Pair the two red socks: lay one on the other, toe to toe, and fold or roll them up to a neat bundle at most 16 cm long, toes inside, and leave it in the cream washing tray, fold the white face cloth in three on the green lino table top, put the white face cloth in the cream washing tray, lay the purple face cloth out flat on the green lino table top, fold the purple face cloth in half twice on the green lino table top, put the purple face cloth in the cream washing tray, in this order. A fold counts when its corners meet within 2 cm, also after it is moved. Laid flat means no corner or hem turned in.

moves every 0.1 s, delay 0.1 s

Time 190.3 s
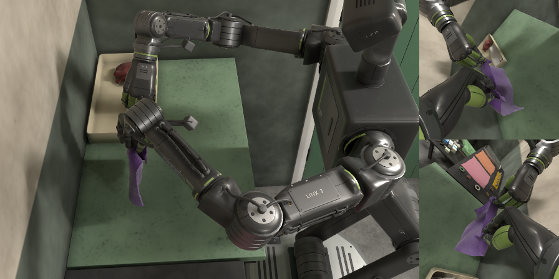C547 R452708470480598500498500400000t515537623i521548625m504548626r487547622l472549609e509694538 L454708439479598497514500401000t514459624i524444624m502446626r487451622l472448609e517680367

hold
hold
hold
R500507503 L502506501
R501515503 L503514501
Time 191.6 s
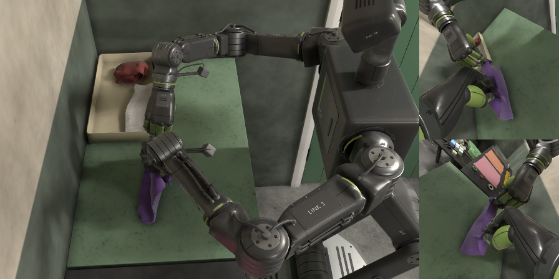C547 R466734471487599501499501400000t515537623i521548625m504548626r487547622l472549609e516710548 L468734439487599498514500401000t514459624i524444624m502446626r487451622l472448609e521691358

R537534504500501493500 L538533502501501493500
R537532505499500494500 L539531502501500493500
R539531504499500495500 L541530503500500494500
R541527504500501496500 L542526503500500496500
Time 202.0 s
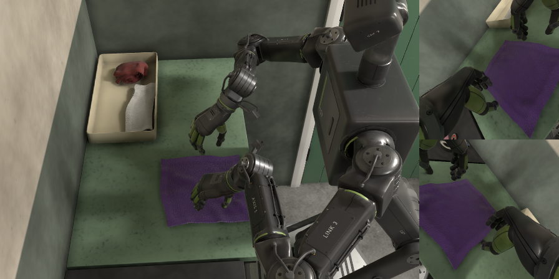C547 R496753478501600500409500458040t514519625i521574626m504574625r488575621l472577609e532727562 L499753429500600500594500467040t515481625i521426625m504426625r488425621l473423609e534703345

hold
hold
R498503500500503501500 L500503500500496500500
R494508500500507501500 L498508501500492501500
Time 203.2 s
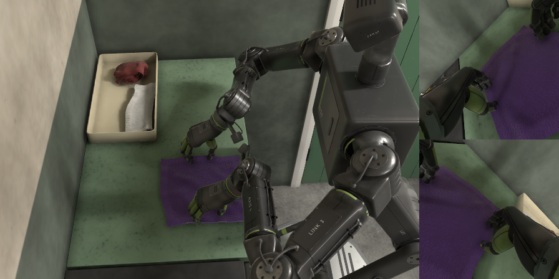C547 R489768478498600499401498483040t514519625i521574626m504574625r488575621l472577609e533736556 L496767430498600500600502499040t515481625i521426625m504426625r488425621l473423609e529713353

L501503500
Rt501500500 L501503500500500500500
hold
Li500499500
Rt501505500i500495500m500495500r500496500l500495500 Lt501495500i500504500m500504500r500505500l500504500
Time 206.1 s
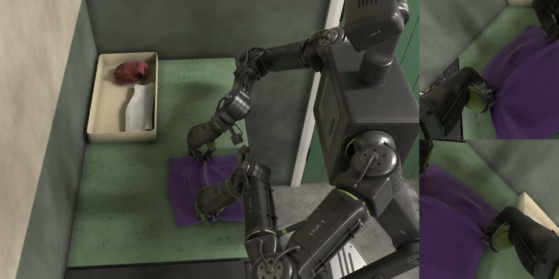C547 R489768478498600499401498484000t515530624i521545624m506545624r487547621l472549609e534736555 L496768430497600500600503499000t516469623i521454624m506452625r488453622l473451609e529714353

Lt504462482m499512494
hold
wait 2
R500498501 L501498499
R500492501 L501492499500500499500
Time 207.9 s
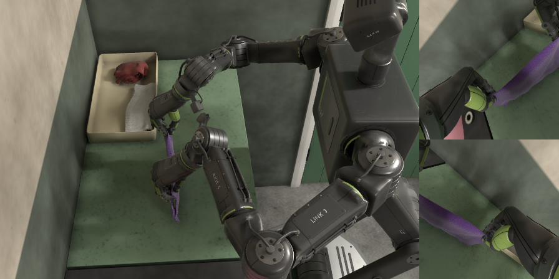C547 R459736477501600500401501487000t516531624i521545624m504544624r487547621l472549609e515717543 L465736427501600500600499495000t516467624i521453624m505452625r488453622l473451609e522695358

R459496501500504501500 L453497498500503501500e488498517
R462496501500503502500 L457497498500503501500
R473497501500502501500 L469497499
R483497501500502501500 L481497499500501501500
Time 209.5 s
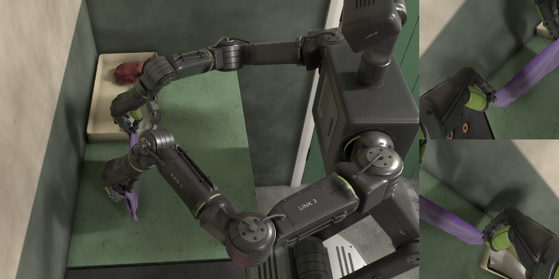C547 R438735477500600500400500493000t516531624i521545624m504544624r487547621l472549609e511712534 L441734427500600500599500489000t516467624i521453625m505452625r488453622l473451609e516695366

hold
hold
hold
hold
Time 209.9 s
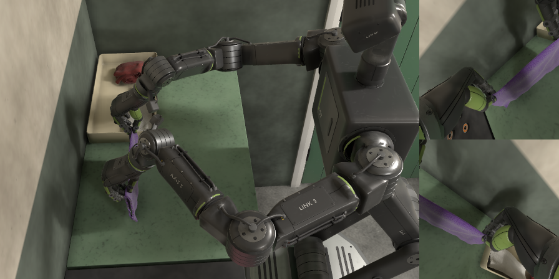C547 R438735477500600500400500493000t516531624i521545624m504544624r487547621l472549609e511712534 L441734427500600500599500489000t516467624i521453625m505452625r488453622l473451609e516695366

hold
hold
hold
hold
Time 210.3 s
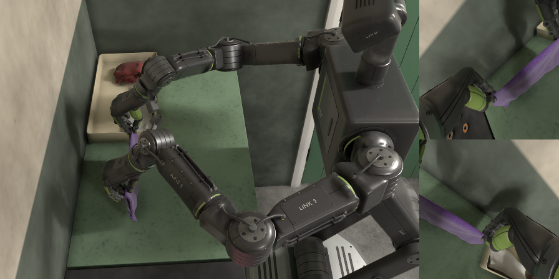C547 R438735477500600500400500493000t516531624i521545624m504544624r487547621l472549609e511712534 L441734427500600500599500489000t516467624i521453625m505452625r488453622l473451609e516695366

hold
hold
hold
R502503501500500503500 L502504500500500503500
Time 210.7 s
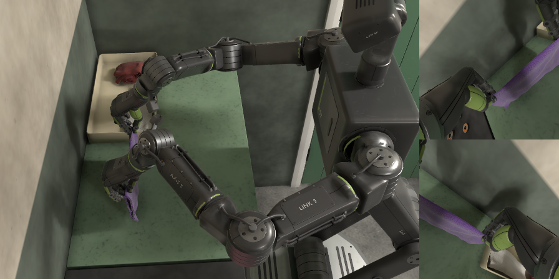C547 R438735477500600500400500493000t516531624i521545624m504544624r487547621l472549609e511712534 L441734427500600500599500489000t516467624i521453625m505452625r488453622l473451609e516695366

R504509501499500506500e505508509 L504510500500500506500
R509519501499500510500t504538481 L509518500501500509500
R514526501499500513500 L514525500501500513500
R521531501499500514500 L521531501501500515500
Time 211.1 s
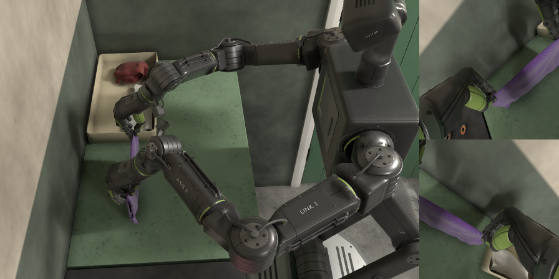C547 R439739477492600499401492494000t516531624i521545624m504544624r487547621l472549609e513716538 L442739427492600501599508490000t516467624i522453625m505452625r488453622l473451609e518698363

R526531502499499515500 L526531501502501515500
R530530502499499513500 L530530502502501513500
R534527502499500510500 L534528502501500510500
R536522502499500507500e522519515 L536522502501500507500
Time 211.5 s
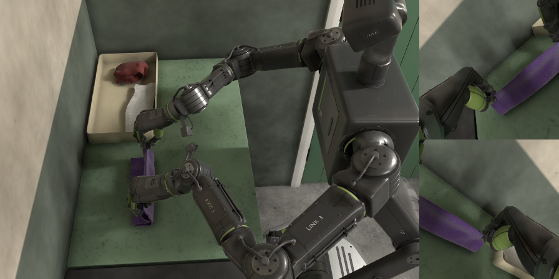C547 R449753478471596498405471494000t516532624i521545624m504545624r487547621l472549609e523730547 L452753427471596503595529490000t516467624i522453625m505452625r488453622l473451609e526710355

R538518502500500505500e520514514 L538518503501500505500
R540514502500500503500e518512512 L539513502500500503500
R539510502 L539509502
R535508502 L535508502e509507495
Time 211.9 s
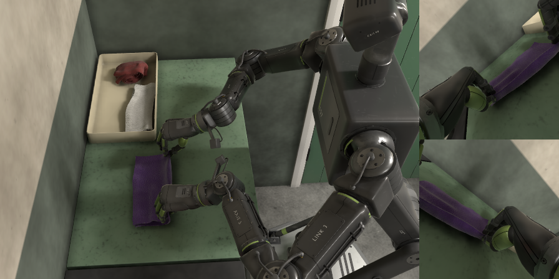C547 R465761479463593497407463494000t516532624i521545624m504545624r487547621l472549609e533737553 L468761428463593504592537490000t516467624i521453624m505452625r488453622l473451609e533718351

R528507502 L529508502e506505497
R520506501 L520506502
R511504501 L511504501
R505502501
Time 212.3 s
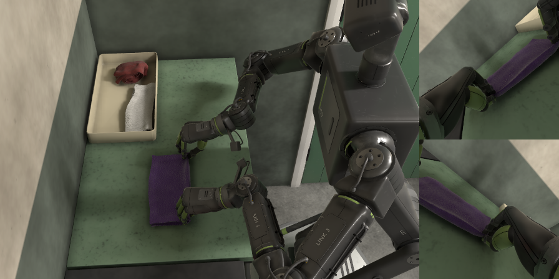C547 R477765479463593497407463494000t516532624i521545624m504545624r487547621l472549609e538741556 L480764428463593504592537490000t516467624i521453624m505452625r488453622l473451609e537721349

L502500500
R501499500
hold
hold
hold
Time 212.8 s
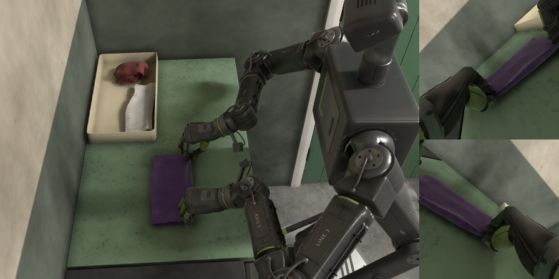C547 R478766479463593498407463494000t516532624i521545624m504545624r487547621l472549609e539741556 L482765429463593504592537490000t516467624i521453624m505452625r488453622l473451609e537721349

R502499500t504534484i498486492m501495496r500503501l499502500 L502499500500500501500t504466485i497516492m500508495r500497500l499497500
R503499500t501516494i500504500m500510500r499512501l498509501 Lt501485494i499498499m499493499r499489501l496488501
R503498500t500494500i500524502m499523502r499523502l498521501 L503499500t500507500i500478502m499480501r499478502l498474501
R502497501t499484501i500528502m499526502r500530501l500526500 L503497500t499516500i500474501m499477500r500478500l501474500
R502496501t500478501i499525499m499519500r501519499l502519499 L502496500t499521501i499477499m499482499r501485499
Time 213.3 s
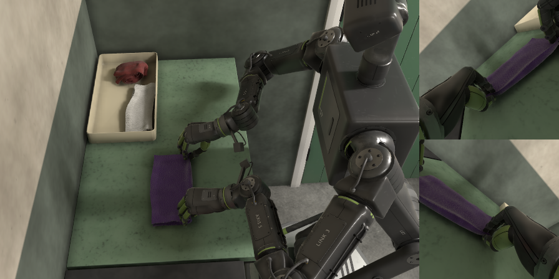C547 R479765479463593497407463494004t515535622i521554625m505554625r486558623l470559610e539741556 L482765429462593504592538490005t516465623i521447625m505444625r487442623l470439611e537721349

R502496501t500487501i500513499m500513499l502510499 L501495500t499513501i499486499m500487499r501491499l502492498
R502495500t500496500i500504499l501504499 L502495500i500494500m500494500r500493499
R502495500 L502494501
R502494500 L502493501t500499500r500497500
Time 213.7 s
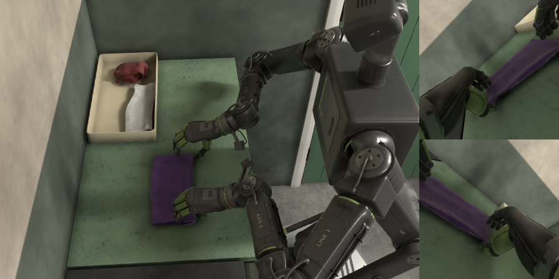C547 R479764480463593498407463494046t515516624i521578625m504576625r487577622l472578609e539741557 L483764428462593504592538490046t515484624i521423625m504424625r488425622l472421609e537721349

R502491500 L502492501i500501500
R502487500 L503488500
R502485501 L503485500
R501489501500498500500 L502489500499502499500
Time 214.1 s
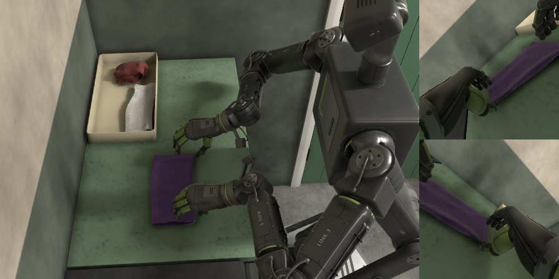C547 R480761479463593497407463494046t515516624i521577625m504577625r487577622l472579609e538740556 L483760428462593504592538490045t515483624i521423626m504423625r487422622l472421609e537720348

R498495500501494499500 L500495501499505499500
R494498499502490497500 L499498501498509499500
R492498499502487496500e496483513 L498498501497512498500e503485491
R491498499502484496500e497480515 L498497501496514497500
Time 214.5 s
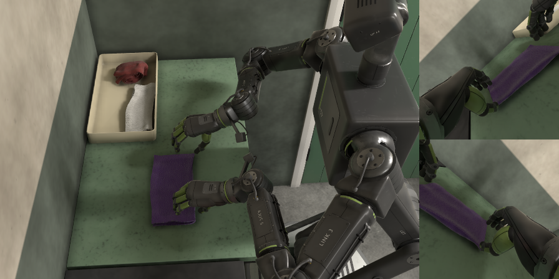C547 R479758479465594496407465485046t515516624i521577625m504577625r487577622l472579609e537737558 L483757429464593505592536483045t515483624i521423626m504423625r487422622l472421609e538717346

R490497499503483496500 L498497501496514498500
R490496499503483496500 L499497502496515498500
R491497499502483496500 L499497501496515497500
R491497499502483496500 L498497501496515497500
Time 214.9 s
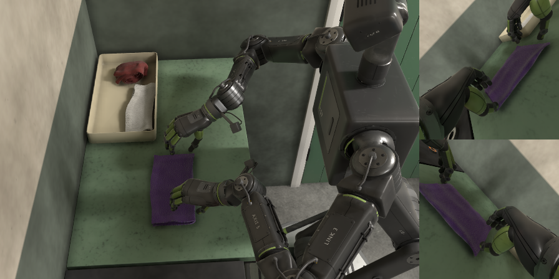C547 R474757478473596492412472461046t515516624i521577625m504577625r487577622l472579609e535729564 L482757429469595506587531461045t515483624i521423626m504423625r487422622l472421609e539710343

R490497499502483496500 L498497502496515497500
R490497498502483495500 L498497502496515498500
R490498498503484495500 L498497502496514498500
R490497498503483496500 L498497501496514497500
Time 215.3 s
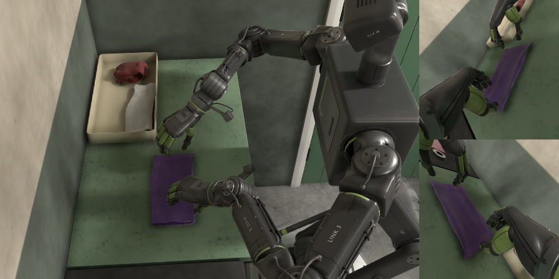C547 R470756477483598490425480437046t515516624i521577625m504577625r487577622l472579609e531719565 L481756430474596506575524438045t515483624i521423626m504423625r487422622l472421609e539703341

R491497498502483496500 L498496502496515497500
R491497499502484496500 L499496502496515498500
R491497499503483496500 L499497502496515498500
R491497498503483496500 L499497502496515498500e491482506
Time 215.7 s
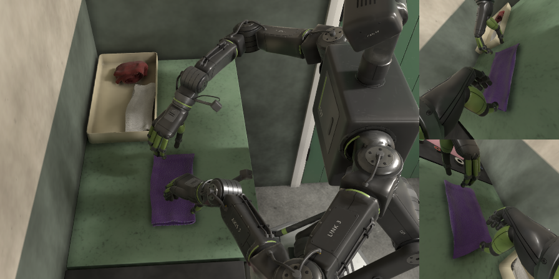C547 R466756477491599490440486421046t515516624i521577625m504577625r487577622l472579609e527715563 L480755431479598506562518423045t515483624i521423626m504423625r487422622l472421609e537697342

R491497497502483496500 L498497502496515497500
R491497498502483495500 L498497502495514497500
R490497498503483495500 L498497502495514498500
R490498497503483496500 L499497502496515498500
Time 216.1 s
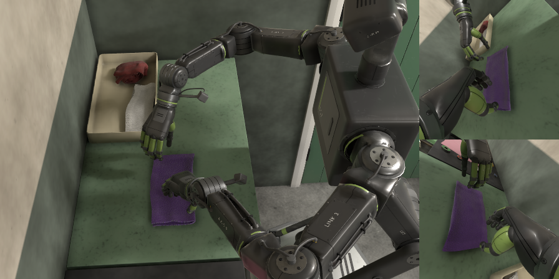C547 R461755476500600492462493408046t515516624i521577625m504577625r487577622l472579609e521713556 L479754432484599503544510411045t515483624i521423626m504423625r487422622l472421609e533690345

R491497497503483496500 L499497502496515497500
R492497498503484496500 L499497502496514497500
R492497498502485497500 L500497502497514498500
R494498499502489498500 L500497502498511498500
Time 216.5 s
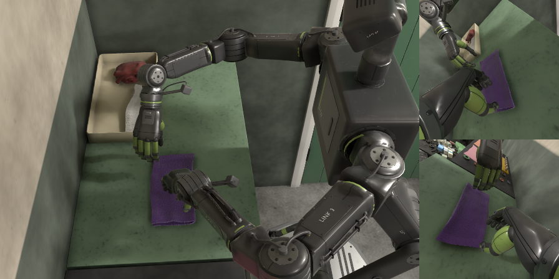C547 R457754475508600497486498401046t515516624i521577625m504577625r487577622l472579609e514711544 L478754432488599500523503403045t515483624i521423626m504423625r487422622l472421609e530690348

R497498499501493498500 L501498502498507499500
R500498500501496499500
hold
hold
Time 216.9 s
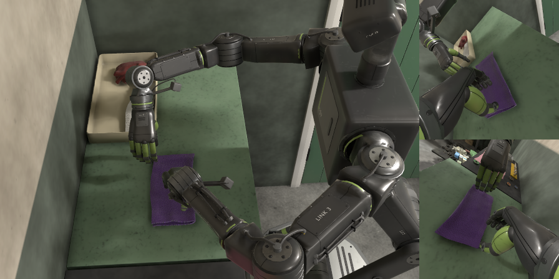C547 R455753474511599500498500400046t515516624i521577625m504577625r487577622l472579609e511709537 L478753433490599499512500401045t515483624i521423626m504423625r487422622l472421609e528691350

hold
R502503494 L501502507e494498507
R503506486499499500500e498499491 L501506514500501500500
R505509478499498500500e496501484 L501509522500502500500
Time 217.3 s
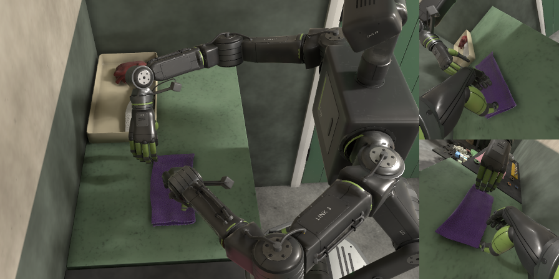C547 R455754473511599500498501400046t515516624i521577625m504577625r487577622l472579609e511710536 L478754434490599499512500401045t515483624i521423626m504423625r487422622l472421609e527690351

R505510473499497501500 L501511527501502500500
R506515469499497500500 L502513529501502500500
R505513469499497500500 L502512530501503501500
R506512473500497500500 L502512527
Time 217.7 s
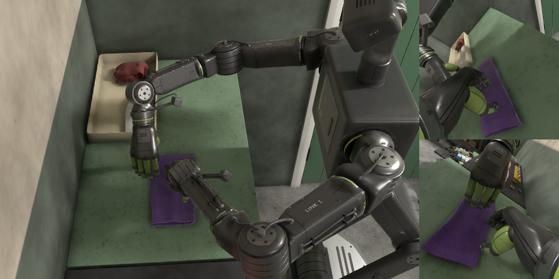C547 R457759461511599499503499400046t515516624i521577625m504577625r487577622l472579609e509712528 L478759445490600500509501400045t515483624i521423626m504423625r487422622l472421609e521692359

R506513478500498501500 L502513523501502500500
R504512487499499501500 L501513514
R502512495 L501512506
R501509499 L501509501500500501500
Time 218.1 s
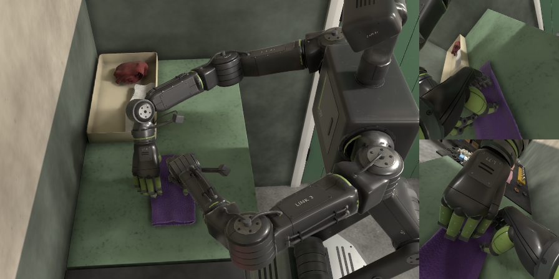C547 R458765452511599499506499400046t515516624i521577625m504577625r487577622l472579609e509714520 L478765454490600501506502400045t515483624i521423626m504423625r487422622l472421609e516696366

R501506500 L502507500
R501506501t500502500i500500501m500500501 Li500499500
Lm500499500
Ri500501501m500501502
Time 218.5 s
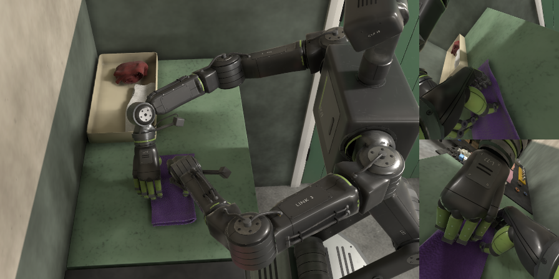C547 R458767451510599499506498400046t515515624i521576625m504576624r487577622l472579609e509715519 L478767454489599502506503400045t515484624i521424625m504424625r487422622l472421609e516697366

Rt500503500
Rt500506500i500495500m500496501r500495500l500494500 L502505500t500495500i501504500m500504500r500505500l500507500
R501505501i500494500 L502504501
R501505500i500494500m500495500r500495500l500494500 Li500505500m500504500r500505500
R501504500t500506500i500493500m500495500r500495500l501494500 L502504501t501495500m500505500r500506500l500506500
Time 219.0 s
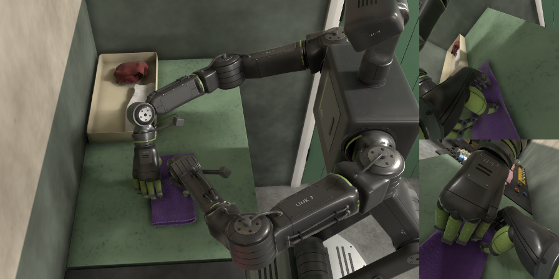C547 R458767451510599498506498400042t515516624i521573626m504573625r487573622l472574609e509715518 L478767455489599502506503400042t514483624i521426625m504426625r487427622l472427609e516697367

Ri500493500m500495500r500495500l501495500 L502504501t501495500i500505500r500506500l500505500
R502505501i500493499m500495500r500495500l500495500 L501504501m500505500r500506500l500505500
R502505501t499506500i500492499m500495500r500495500l500495500 L501504501t501499500i501499500m500505500r500506500l500505500
R501505501t499503499i500492499m500495500r500495500l500496500 L502504501m500505500r500506500l500505500
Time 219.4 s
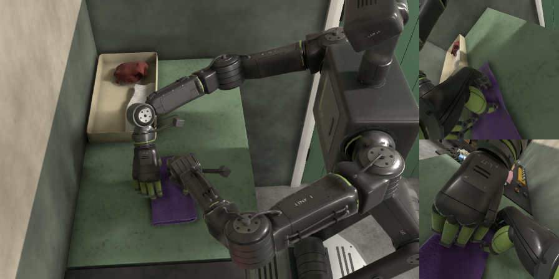C547 R458767450510599498506498400035t515518625i521567626m504569625r487567622l472568609e509715518 L478767456489599502506503400037t514482625i521429625m504431625r488433622l472433609e516697367

R501505500t500502500r500495500l500495500 L502504501i500498500m500505500r500506500l500505500
Ri500494500m500496501r500495500l500495500 L502504502m500505500r500506500l501505500
R502504500i500494500m499496501r500495500 Lm500505500r500506500l501505500
Ri500494500m499496501r500494500l500495500 L501504502m500506500r500506500l500504500
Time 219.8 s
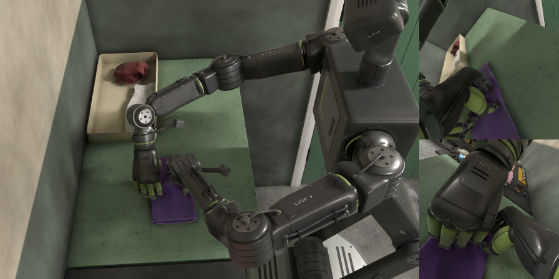C547 R458767449510599499506498400032t516516625i521561626m505565625r487561622l472562609e509715517 L478767456489599502506502400036t514484625i521430625m504435626r487440622l472438609e515697368

R501505501i500493499m500495500r500494500l500495500 L501504502m500506500r500506500l500504500
R501505501i500492499m500494499r500494500l500495500 L501504502m500507499r500506500l500504500
R501505501i500492499m500495500r500494500l500495500 L501504503m500507499r500506500l500504500
R502505501i500493499m500495500r500494500l500495500 Lm500507499r500506499l500504500
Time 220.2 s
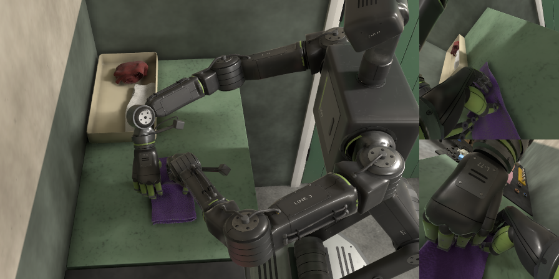C547 R459767448510599499506498400027t516515625i521555626m504559625r487554622l472556609e509715517 L478767457489599502506502400035t514485625i520430625m504439626r487447622l472444609e515697368

R502505501i500493498m500496500r500494500l500495500 L502504502m500506500l500504500
R501504501m500495500l501496500 L502503502m500506500l500505500
R501503502 L502503501m500507499
R501503504m500496501 L502502499m500508499
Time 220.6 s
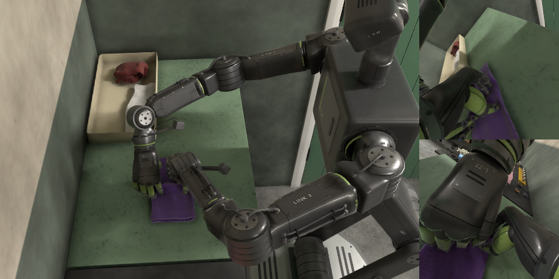C547 R459767448510599499506498400021t516514625i522548625m504553625r487547622l472550609e509715516 L478767457489599502506502400032t514485625i520431624m504445627r487453621l472449609e515697369

R501502505m500496501l500499500 L502502497t501486499i500501501m500504498r500491500l500494500
R502502505m500496500 L502502497t503471494i500509499m501507496l500492500
Rt500517498i499498499m500499499 L502502497t504459486i500518495m501511493r500494500l500494500
Rt501532492i498490496m500496497 Lt505460483i500520493m501514493r500500501l500499500e500499500
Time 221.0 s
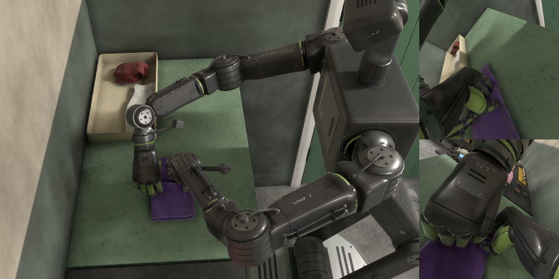C547 R459767449510599499506498400016t516517625i522547624m504549625r487547622l472549609e509715517 L478767457489599502506502400019t515475624i520433625m504449626r487447621l472446609e515697368

R501502503t504545484i497483492m501492495 L502502499i500515495m502515494r500503500l500503500
Rt504543482i497480490m501489495 Lt502472487m502516493r500503500
Ri497479489m501489495 Lt502471486i499512496r500504500l501503500
Rt503541482m500488495 Lt502470485i499513495r500504500l501504500
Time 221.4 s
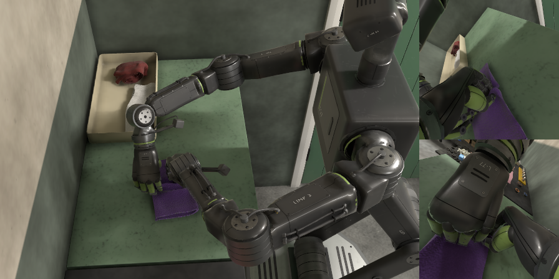C547 R458767449510599499506498400005t518528624i521547624m505548624r487547622l472549609e509715517 L478767457489599502506503400002t517463622i521443623m502449626r487448622l472446609e515697368

R502500501t503542481 L502500499t503469485i500514495r500504500
R501497501 L502496498l500503500
R501490500501500500500t503542480 L502490497499500499500i500515494r500502500
R501481499t503542480 L502481496t502468484
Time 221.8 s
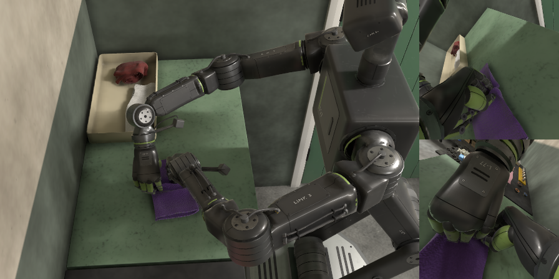C547 R458766449511599499506499400003t517529624i521548625m502547625r487547622l472549609e509714518 L478766456489599501506502400001t518462622i522443624m502449627r487452622l472450609e515696368

R501473498501500500500e495483499 L502473495499499500500
R501467495501500500500 L502468493499499500500i498516494
R500463492 L503464490499500500500e505482492
R500461489 L503462488e507480490
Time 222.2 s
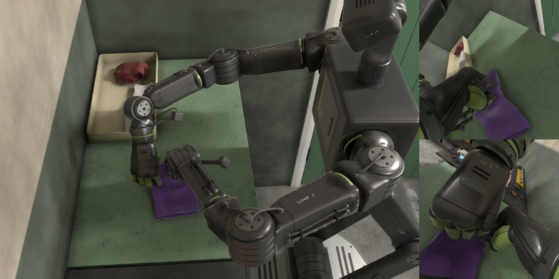C547 R459755447511599501506500400003t518529624i522548625m502547625r487547622l472549609e507707517 L478754453489599500506501400001t518462623i521443624m502448627r487452622l472451609e518689364

R500462486499500500500 L503463486499500500500t503467483i499517493e508481490
R501465482498500500500 L504467482497499499500
R501471478495500500500 L504472478495500499500
R502480474492500500500 L504481474492500499500
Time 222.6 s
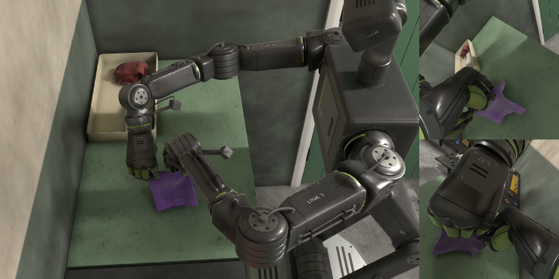C547 R459741441511599499506499400003t518530624i522548625m502547625r487547622l472549609e506701513 L479740447489599498506499400001t518462623i522443624m502448627r487452622l472451609e521683360

R501488475492500500500e502494484 L504488474491500499500
R501493481493501500500e499492488 L503494481493500499500
R500495490e500496492 L502497489496499499500
R500498498498500500500e501499495
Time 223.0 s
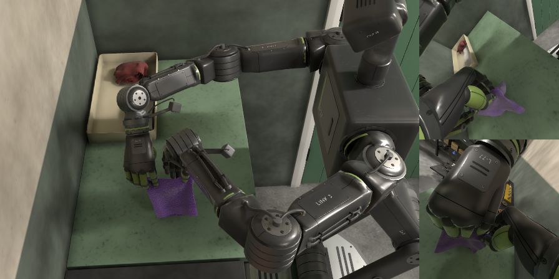C547 R459735430512599488506488401003t518530624i522549625m502547626r487547622l472549609e506698507 L480734435490599487506488401001t518462623i522444624m502448627r487452622l472451609e525678356

R500499501e501499496 Lt502466482
L502499501499500500500
hold
hold
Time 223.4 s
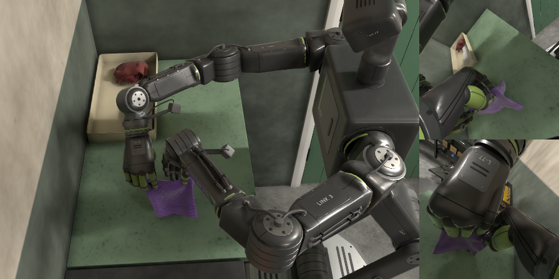C547 R459735429512598487506487401003t518530624i522549625m502547626r487547622l472549609e506698506 L479734434490599486506487401001t518462623i522444624m502448627r487452622l472451609e525678356

hold
L502500502
hold
hold
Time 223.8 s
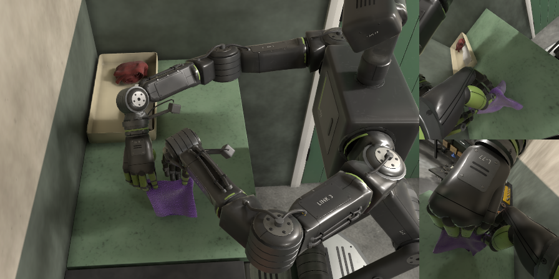C547 R459735429512598487506487401003t518531624i522549625m502547626r487547622l472549609e506698506 L480734434490598486506486401001t518462623i522444624m502448627r487452622l472451609e525678356

hold
hold
hold
hold
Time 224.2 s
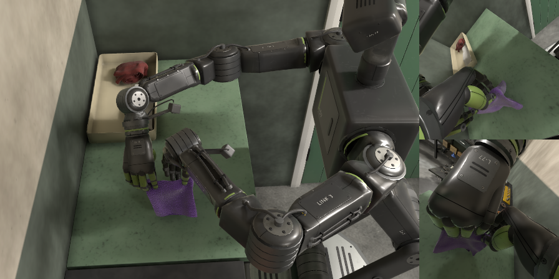C547 R459735429512598487506487401003t518531624i522549625m502547626r487547622l472549609e506698506 L480734434490598486506486401001t518462623i522444624m502448627r487452622l472451609e525678356

hold
hold
hold
hold
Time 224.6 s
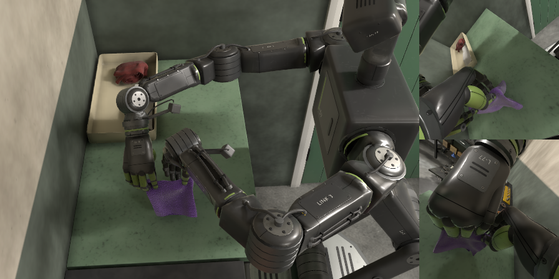C547 R459735429512598487506487401003t518531624i522549625m502547626r487547622l472549609e506698506 L480734434490598486506486401001t518462623i522444624m502448627r487452622l472451609e525678356

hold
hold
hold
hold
